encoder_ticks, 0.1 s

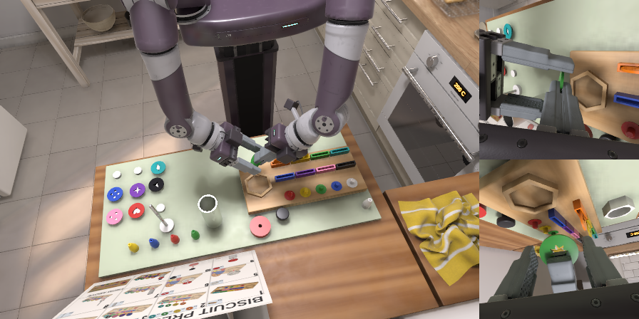R joints 11 35 58 78 90 49 -170, 431 -89 129, 23 72 -65, -95 30 -1, 58. L joints -17 56 21 79 65 45 -54, 435 -79 137, -19 -61 -77, 19 74 -64, 2. Torso joints 889. Base. Camera 824 -169 776, -53 5 -85, 19 98 -6
2172,2449,2708,2938,3068,2605,119,58,1850,2682,2291,2950,2785,2561,1437,2,889,0,0,2048

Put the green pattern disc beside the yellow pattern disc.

2174,2447,2707,2940,3066,2606,120,58,1851,2678,2294,2952,2786,2560,1425,0,889,0,0,2048
